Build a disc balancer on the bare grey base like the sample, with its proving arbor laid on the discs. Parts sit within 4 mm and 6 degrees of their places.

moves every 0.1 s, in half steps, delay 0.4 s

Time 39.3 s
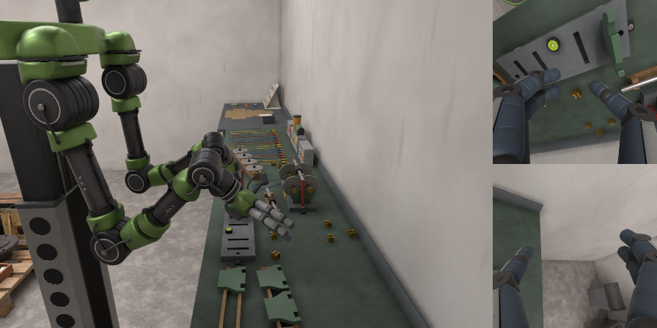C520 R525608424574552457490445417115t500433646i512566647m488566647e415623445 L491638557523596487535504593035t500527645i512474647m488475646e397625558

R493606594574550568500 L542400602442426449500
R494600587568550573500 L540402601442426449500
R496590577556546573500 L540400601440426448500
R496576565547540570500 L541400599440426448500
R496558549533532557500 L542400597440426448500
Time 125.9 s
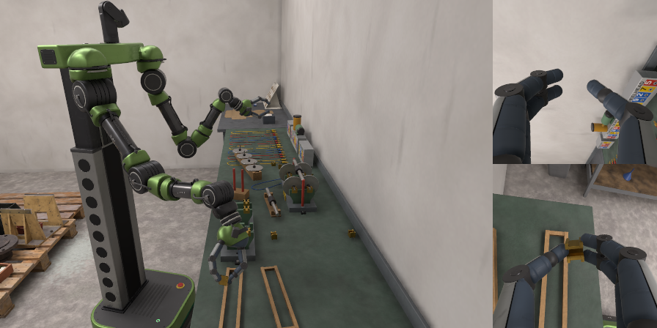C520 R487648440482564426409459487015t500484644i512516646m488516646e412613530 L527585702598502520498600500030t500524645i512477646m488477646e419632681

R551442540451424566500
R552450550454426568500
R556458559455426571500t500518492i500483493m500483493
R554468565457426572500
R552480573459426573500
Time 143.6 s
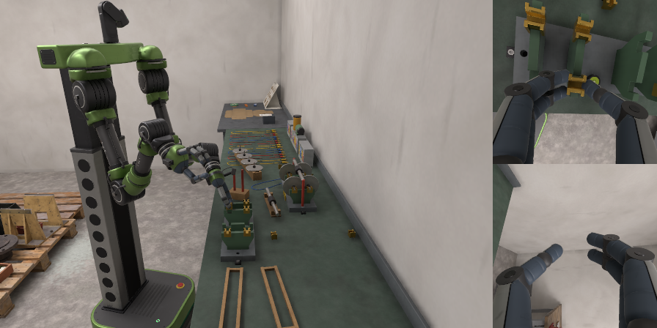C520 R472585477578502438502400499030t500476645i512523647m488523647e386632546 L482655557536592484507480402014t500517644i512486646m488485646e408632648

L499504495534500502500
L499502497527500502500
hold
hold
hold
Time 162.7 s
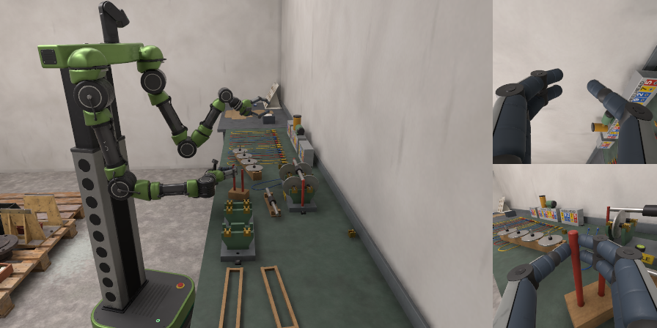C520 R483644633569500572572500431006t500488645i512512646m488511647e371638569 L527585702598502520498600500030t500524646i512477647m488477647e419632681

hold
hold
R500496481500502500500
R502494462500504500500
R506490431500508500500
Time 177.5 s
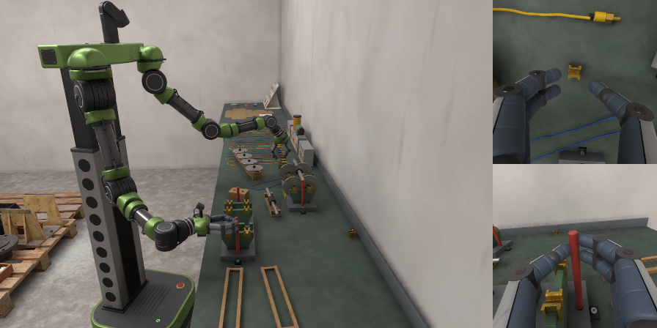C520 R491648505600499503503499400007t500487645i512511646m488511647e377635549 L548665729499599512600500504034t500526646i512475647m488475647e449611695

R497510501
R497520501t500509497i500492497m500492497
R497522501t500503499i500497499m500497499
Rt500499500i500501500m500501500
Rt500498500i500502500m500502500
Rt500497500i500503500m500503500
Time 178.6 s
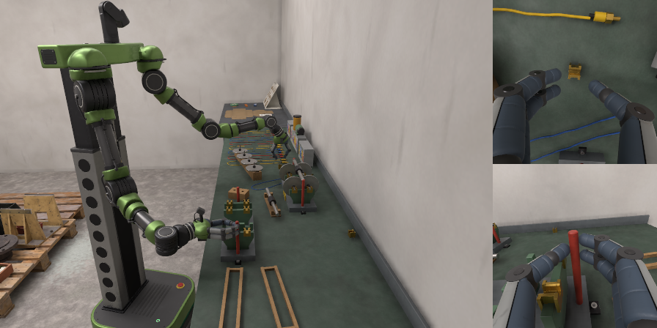C520 R491652506600499503503499400012t500484645i512514646m488514647e378635548 L548665729499599512600500504034t500526646i512475647m488475647e449611695

hold
hold
R479498499 L497514498
R462498498 L497534498
R448500497 L497554498
R448498497 L496562500
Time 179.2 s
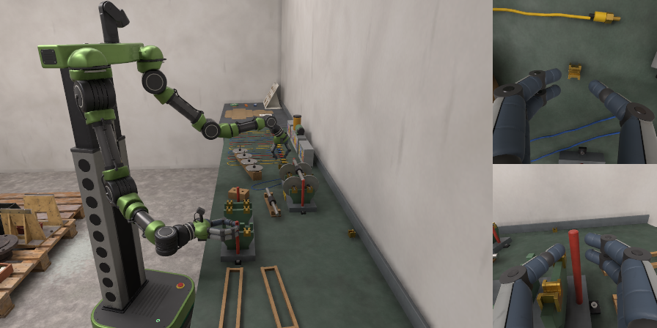C520 R491652506600499503503499400024t500479645i512520647m488520647e378635548 L548665729499599512600500504034t500526646i512475647m488475647e449611695

R463500499 L497558501
L497548501
L498530499
hold
hold
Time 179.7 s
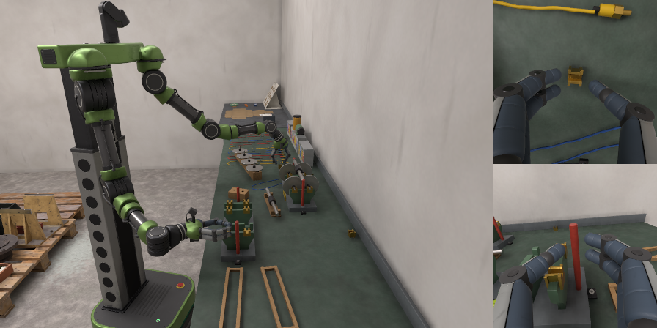C520 R483652505600499503503499400024t500479645i512520647m488520647e374636551 L548674729499599512600500504034t500526646i512475647m488475647e449611695

Lt500495500i500505500m500505500
Lt500494500m500506500
Lt500494500i500505500
L497498501498498499500t500494500i500505500m500506500
Lt500495500i500505500m500505500
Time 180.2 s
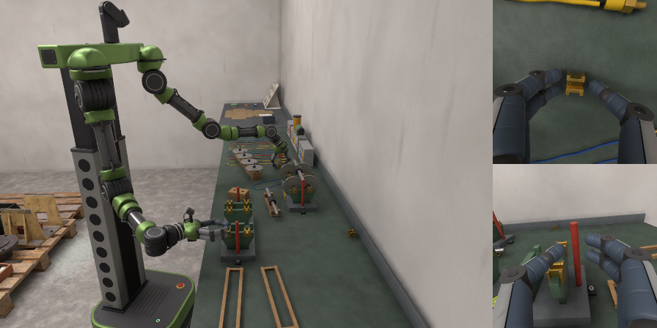C520 R482652505600499503503499400024t500479645i512520647m488520647e373636552 L548679729499599512600500504034t500526646i512475647m488475647e449611695

Lt500495498i500504499m500504499
Lt500488495i500509497m500509497
Lt500482492i500513495m500514495
L498494499t500484493m500513495
L498482499i500513495m500514494
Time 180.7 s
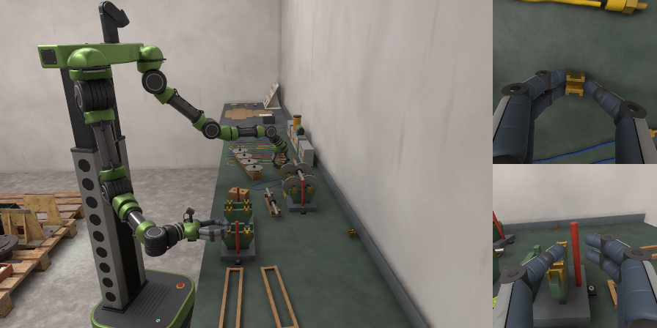C520 R482652505600499503503499400024t500479645i512520647m488520647e373636552 L548679729500599511600500505018t500518646i512482647m488483647e449611695

L498468499
L498450499t500485494m500515494
L498440499t500484493i500514495
L497442501t500483493m500516494
L497452501
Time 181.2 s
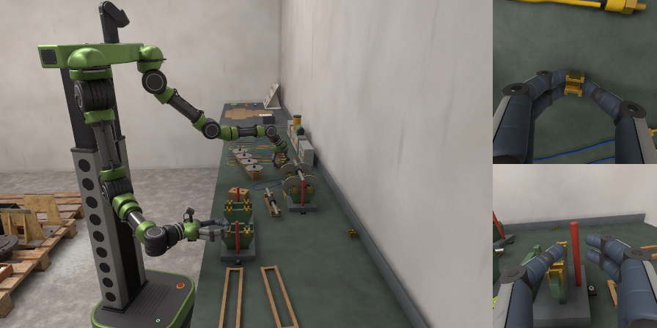C520 R482652505600499503503499400024t500479645i512520647m488520647e373636552 L548677729500599511600500505015t500515644i512483646m488483646e449611695

L497470501
hold
hold
L497496498
hold
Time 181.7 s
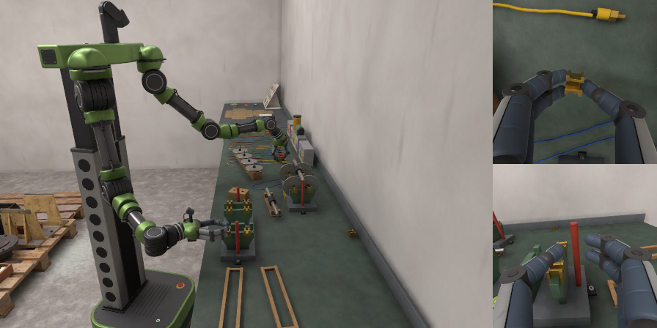C520 R482652505600499503503499400024t500479645i512520647m488520647e373636552 L548667729500599511600500505015t500515644i512484646m488483646e448612695

hold
R493478491488504504500 L491486483502504492500t500484493m500515494
R491456483473510510500 L485474463505508484500
R488422469453516516500 L475456433508512475500
R484396460436522522500 L466440409510516468500
R480372451422528525500 L457430385509520466500
R479358445411532528500 L452428371509524466500
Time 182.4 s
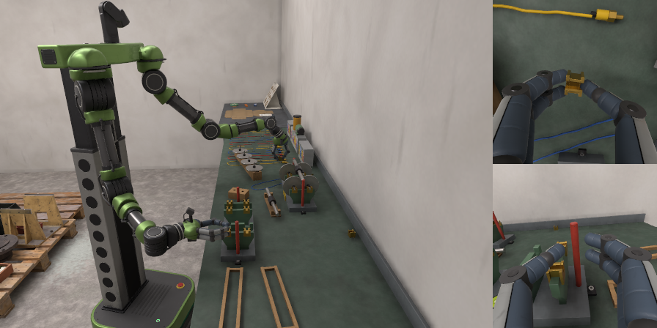C520 R482651505600500502502496400024t500479645i512520647m488520647e372636553 L548666728502599512600498504015t500515644i512484646m488483646e445615694

R478350443407536531500 L451430361507528469500
R477348442404536531500 L453434357504530474500
R478348443404536531500 L453438357502532478500
R478352443405536530500 L451442356502532480500
R479360445411534528500 L449446355501532482500
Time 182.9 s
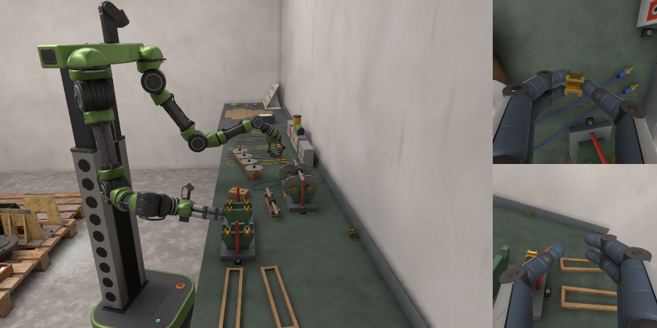C520 R479628495597514480490446416024t500479645i512520647m488520647e371637554 L541653707526595516596475489015t500515644i512484646m488483646e426629682

R480374451419530526500 L450450354499534486500
R484400460436524522500 L451454352498536487500
R489428472453518516500 L451458352499536490500
R493458484473512510500 L450464351499538490500
L450468351498538492500
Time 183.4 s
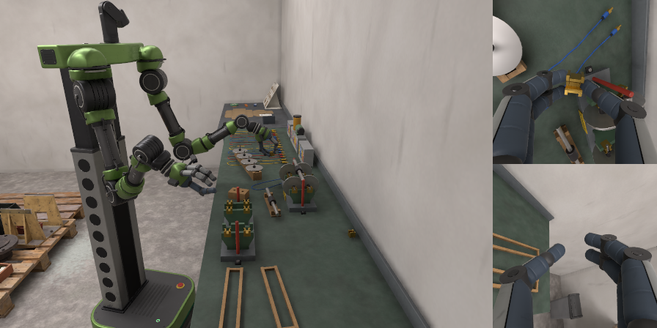C520 R474597483585510448494404472024t500479645i512521647m488520647e381634548 L531640676544589510586461468015t500515644i512484646m488483646e412635675

L450474351500538493500
L451476349499538495500
L451482349499540497500
L452488347498540499500
L452494347500540500500
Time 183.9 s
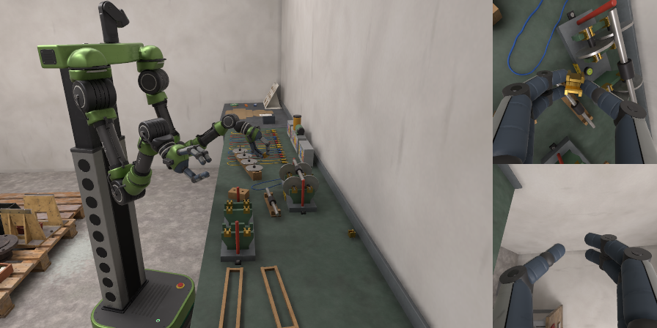C520 R473585477578502438502400499024t500479645i512521647m488520647e386632546 L521633648552586498573455448015t500515644i512484646m488483646e406636671

L452498347502540501500
L451504349502538504500
L451508349502538504500t500485494i500515494m500516493
L451514349503536507500
L451518349505536508500
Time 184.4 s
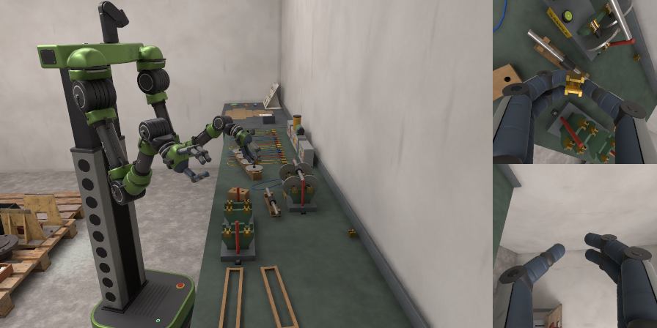C520 R473585477578502438502400499024t500479645i512521647m488520647e386632546 L510630612551584483552454428015t500515644i512484646m488483646e406636665

L452524350507536509500
L452526350508534510500
L454532351511534513500
L454536351512532514500
L455542354518530517500
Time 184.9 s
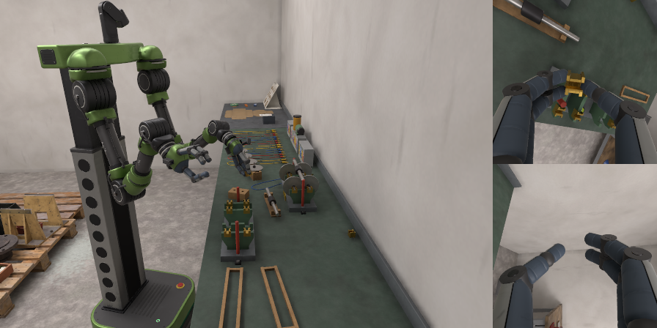C520 R473585477578502437502400499024t500479645i512521647m488520647e386632546 L500632582542587474535458416015t500516645i512484646m488484646e410633657

L455548357519528519500
L459554370523526521500
L464558392521522520500
L477558430515514514500
L487554464508506510500
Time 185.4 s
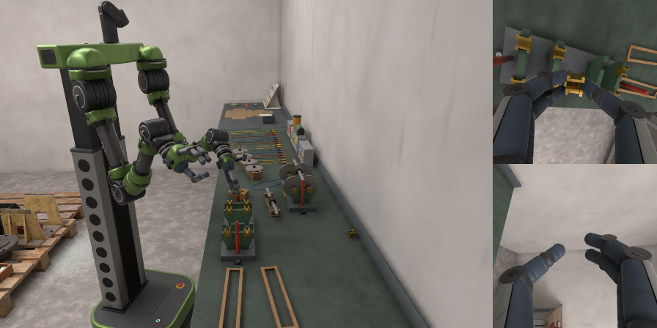C520 R473585477578502437502400499024t500479645i512521647m488520647e386632546 L489641547526593475515470406015t500516645i512484646m488484646e419623636

L495538490
hold
hold
hold
hold
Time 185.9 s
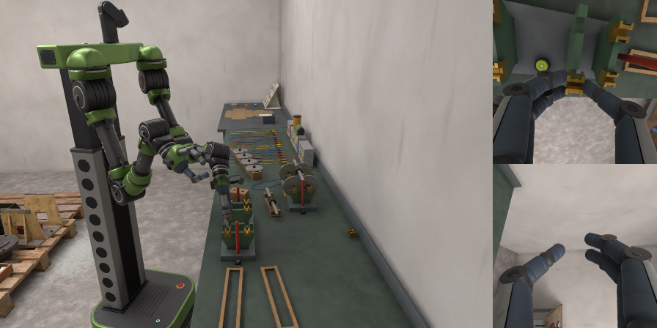C520 R473585477578502438502400499024t500479645i512521647m488520647e386632546 L483653528513598485506484402015t500516645i512484646m488484646e423614624

hold
hold
L500496504
R499496506 L500496507
hold
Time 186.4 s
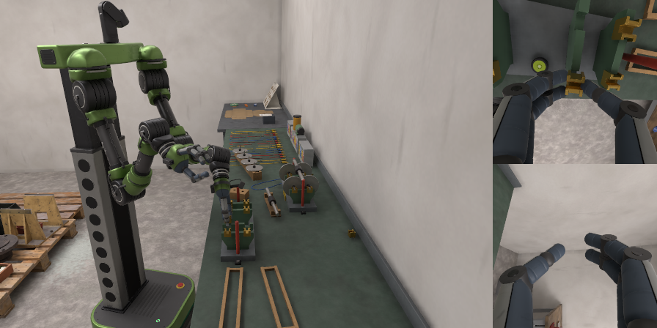C520 R472585477578502438502400499024t500479645i512521647m488520647e386632546 L483655529512598484507484402015t500516645i512484646m488484646e423614624

hold
R498498503
hold
hold
L498502503496502500500
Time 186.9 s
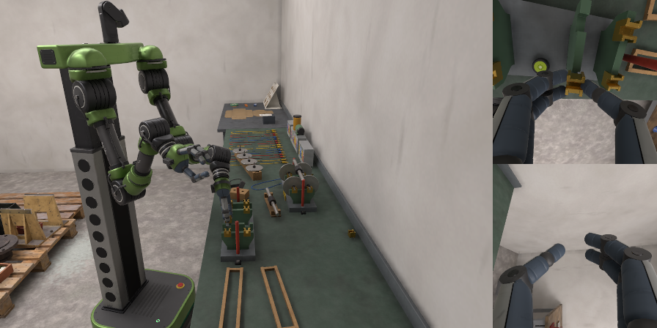C520 R473585478578502438502400499024t500479645i512521647m488520647e386632546 L483654529512598484507484402015t500516645i512484646m488484646e423614624

L497506505492502498500
L496508502
L497504498
L499500495507500500500
L500500493518500501500
L500502493529500501500
L499504495534500502500
L498502496528500500500
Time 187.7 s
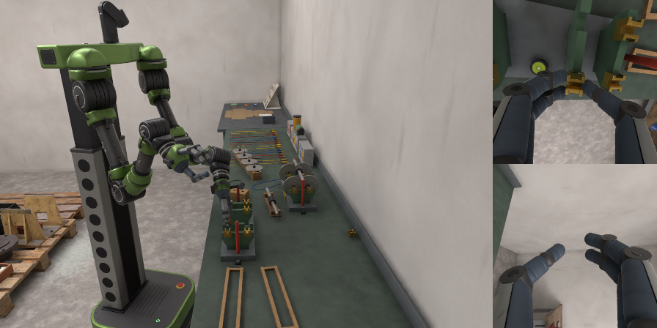C520 R473585478578502438502400499024t500479645i512521647m488520647e386632547 L483656529513597481506480402015t500516645i512484646m488484646e423616626

hold
hold
hold
hold
L498508503
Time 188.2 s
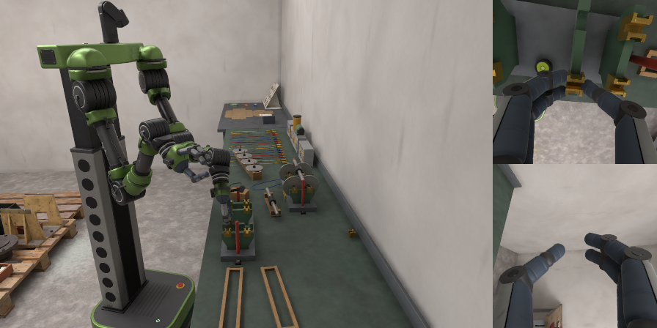C520 R473585477578502438502400499024t500479645i512521647m488520647e386632547 L483657527512599499506498400015t500516645i512484646m488484646e426607617

L498518503t500488496i500511496m500512496
L498518503t500496499i500504499m500504499
Lt500501500i500499500m500499500
Lt500502500i500498500m500498500
L498502503t500503500i500497500m500497500
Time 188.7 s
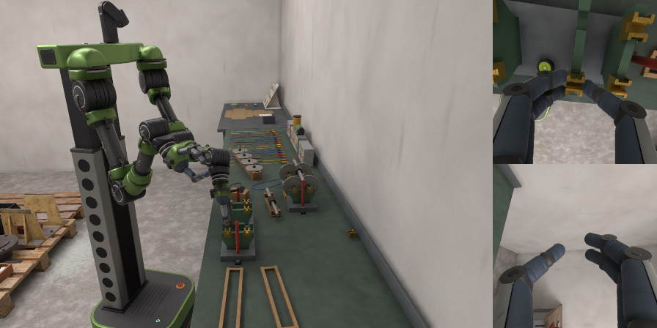C520 R473585478578502438502400499024t500479645i512521647m488520647e386632547 L483657528512599501506501400015t500516645i512484646m488484646e426606616

Lt500504500i500496500m500496500
Lt500505500i500495500m500495500
hold
Lt500503500
hold
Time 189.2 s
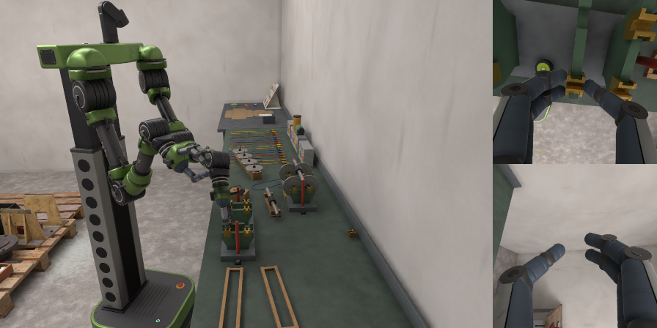C520 R473585478578502438502400499024t500479645i512521647m488520647e386632547 L483660528512599501506501400020t500519645i512482646m488482646e426606616

hold
Li500499500
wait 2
R485508491497498505500t500492500i500507500m500508499 L498476503
R470520475496496511500 L500456512498502496500
R449538453494492522500 L507436539494508483500
R433552437493488531500i500503500m500503500 L511432574491516464500
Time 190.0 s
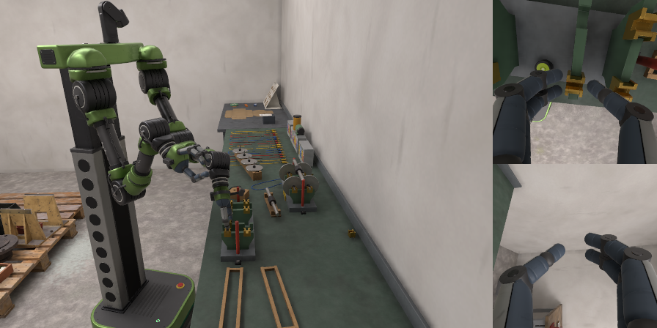C520 R473585478578502438502400499024t500479645i512521647m488520647e386632547 L483660528512599501506501400031t500524645i512476646m488477646e426606616

R418566423491484539500 L519434612490524450500
R409574415489484542500 L523438637496528441500
R403578409488482544500 L527442649502528438500
R402580406487482546500 L530444653510526441500
R403580405488482547500 L532444652516524442500
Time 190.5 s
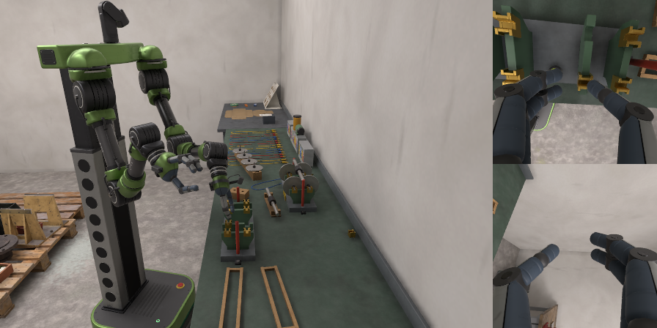C520 R463593467581513443518402504039t500471645i512527647m488528646e381633543 L485649537528596495498496400031t500524645i512476646m488477646e421617626

R404580403488484547500 L532444652521522445500
R404580403488484547500 L532444652525518447500
R403580405487484546500 L532444652530516450500
R404580407486482547500 L532444652533514452500
R404578407486482547500 L532446652536512456500
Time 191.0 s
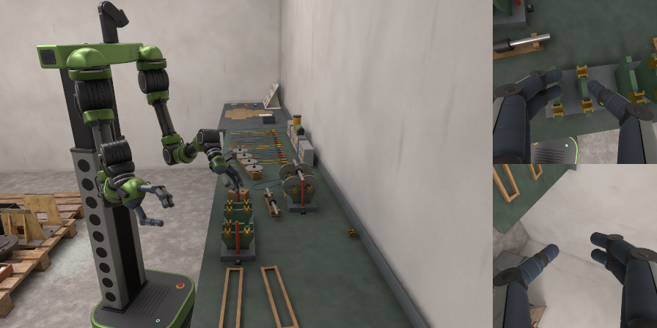C520 R444610450581533451545412515040t500471645i512528647m488528646e376632538 L492637565561579490480504402031t500524645i512476646m488477646e412630644

R405578406487482548500 L532446652536508459500
R405578406487484546500 L535446652540506461500
R405580406487484546500 L535444652541504462500
R407580407487484546500 L535444652544504466500
R408580405486484547500 L533444651545502468500
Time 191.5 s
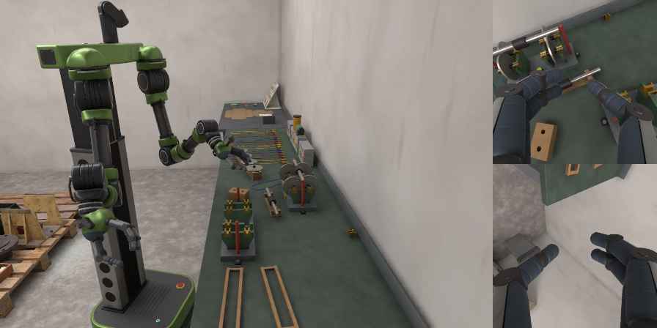C520 R424627429572555457568433530040t500471645i512528647m488528646e373630530 L500625596584555496474532409031t500524645i512476646m488477646e403636660

R408580405486484547500 L533444651547500472500
R408580405486482547500 L533446651548498475500
R408578408487482546500 L535444652548496478500
R414574414486484543500 L535444652549496480500
R425566423488486539500 L535444652550496483500
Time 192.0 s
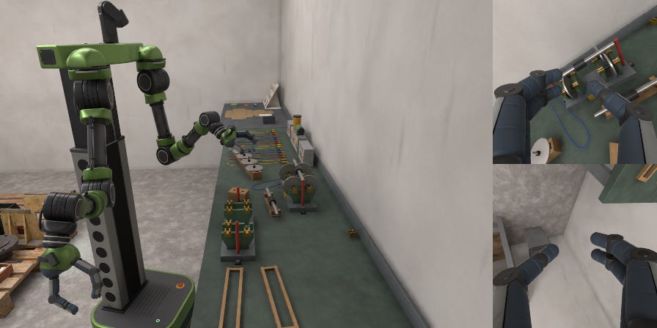C520 R403645409556573460581462544040t500471645i512528647m488528646e370625520 L508613628595531505483563424031t500524645i512476646m488477646e397637669

R441552439489490531500 L535444652549496488500
R458536456491492523500 L535444652550494490500
R475518476495496513500 L535442652552494494500
L536444650550494498500
R497498498 L532448641548496501500
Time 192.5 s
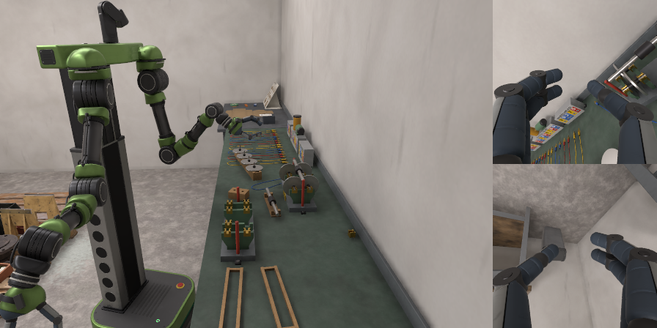C520 R383664389534585460582494557040t500471645i512528647m488528646e367616507 L517600662598511514497589454031t500524645i512476646m488477646e401637673

L529452627542498504500
L521462601533498503500
L515470576524498503500
L508482545513498501500
hold
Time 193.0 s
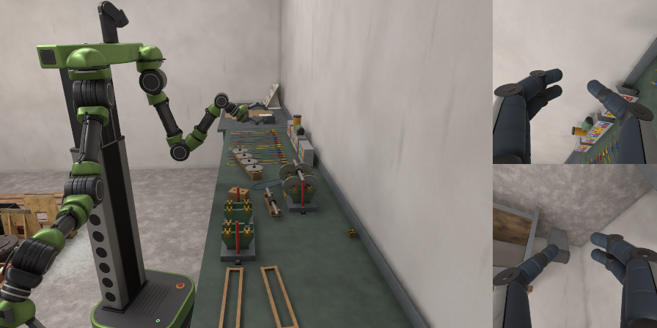C520 R379666386530586459581500559040t500471645i512528647m488528646e367614505 L524589690598503518500599486031t500524645i512476646m488477646e411635677

hold
hold
hold
L498500503500500500500
B500500502
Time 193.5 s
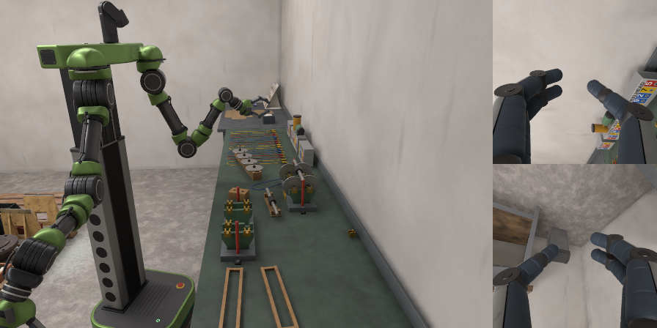C520 R380666386530586459581500559040t500471645i512528647m488528646e367614505 L527584702598502519498600500031t500524645i512476646m488477646e419632681

B501500508
B502499518
B504499528
B505499537
B506499546
B506498554
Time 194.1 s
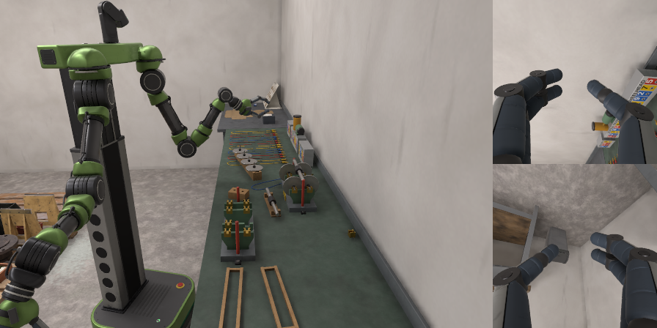C520 R383666386531586459580500560040t500471645i512528647m488528646e368614505 L526584704598502521498600500031t500524645i512476646m488477646e419632682

B507498562
B508498568
B509498574
B509497579
B510497583
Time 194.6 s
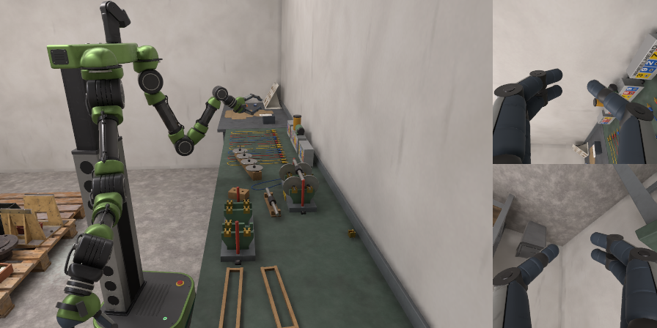C520 R423666392537586464570500571040t500471645i512528647m488528646e387614507 L515584729593502536498600500031t500524645i512476646m488477646e413632689

B510498585
B511498586
B510498586
B510497586
B510498584
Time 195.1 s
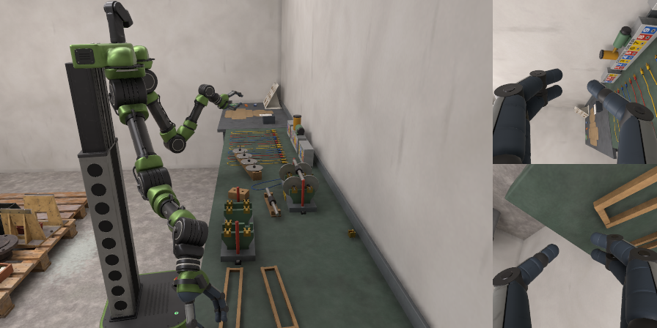C520 R495666422546586477545500589040t500471645i512528647m488528646e429614522 L481584771578502562498600499031t500524645i512476646m488477646e394632703

B510498581
B509498576
B508498571
B508498565
B507498558
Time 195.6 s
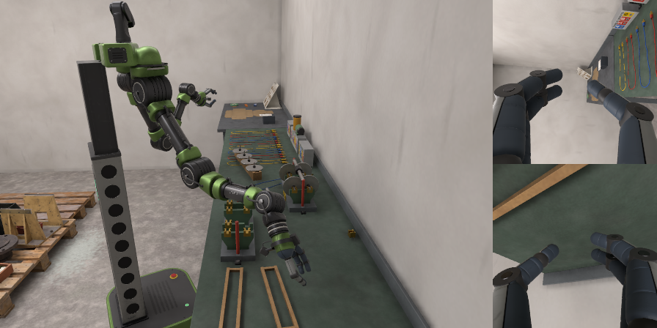C520 R554666471550586492517500599040t500471645i512528647m488528646e461614547 L437584800556502583499600499031t500524645i512476646m488477646e374632709

B506498550
B505499541
B504499532
B503499522
B501499513
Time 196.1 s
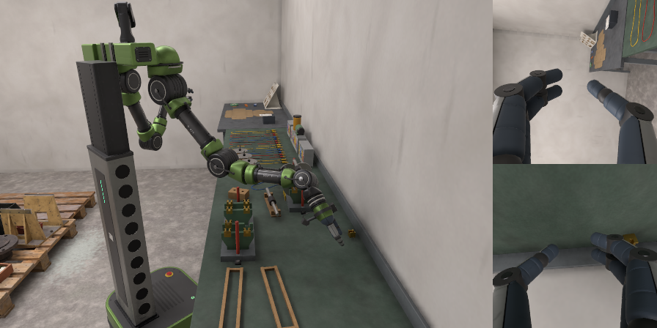C520 R587666518551586503494500600040t500471645i512528647m488528646e480614571 L400584813537502593499600498031t500524645i512476646m488477646e359632710

hold
hold
hold
hold
hold
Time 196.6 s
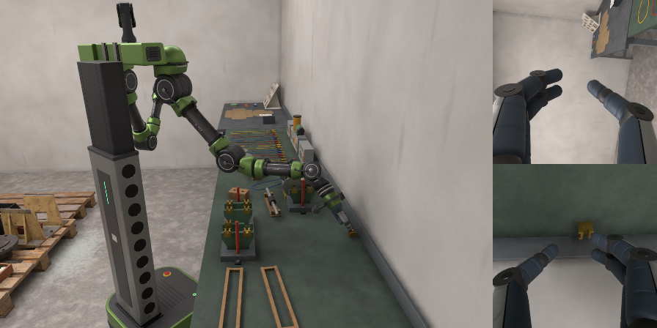C520 R595666535551586507487500599040t500471645i512528647m488528646e484614580 L387584815530502596499600498031t500524645i512476646m488477646e354632710

R513496513
R528494524500502500500
R539492533501504498500
R539492533
R526494523
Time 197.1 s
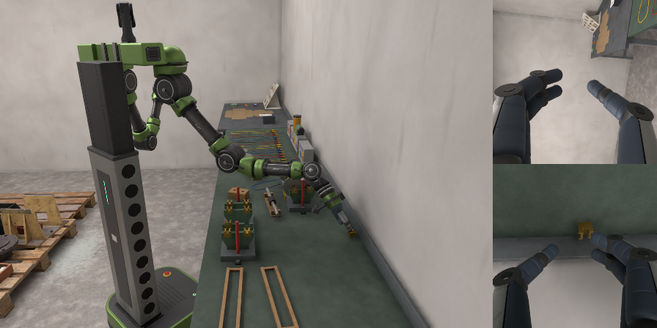C520 R595666534551586507487500599040t500471645i512528647m488528646e484614580 L387584815530502595499600498031t500524645i512476646m488477646e354632710

R513494513
hold
hold
hold
R497514498500502500500
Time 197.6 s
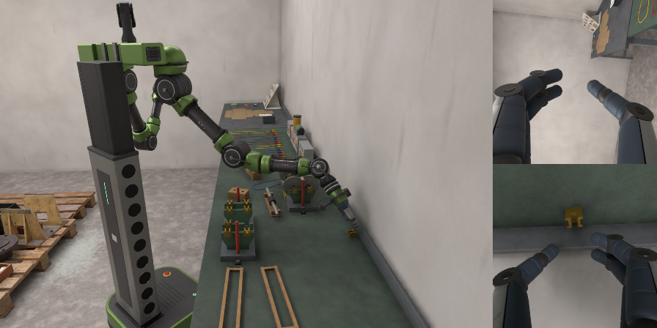C520 R603666540551586506489499599040t500471645i512528647m488528646e490610581 L387584815530502595499600498031t500524645i512476646m488477646e354632710

R497534498
R495552497500504500500
R495560497498504499500
R494556499
R496544500
R497526501500500500500
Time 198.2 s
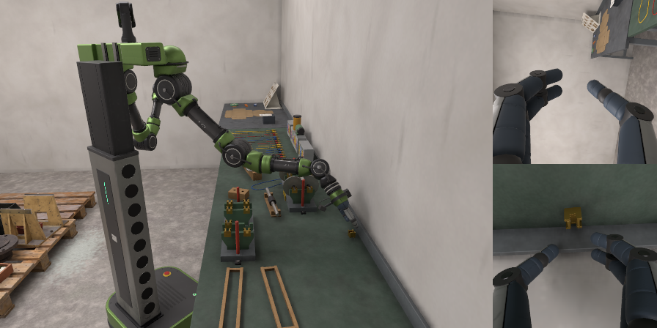C520 R603668540551586506490499599040t500471645i512528647m488528646e491609581 L387584815530502595499600498031t500524645i512476646m488477646e354632710

hold
hold
Rt500504500i500496500m500496500
Rt500512500i500489500m500488500
Rt500512500i500488500
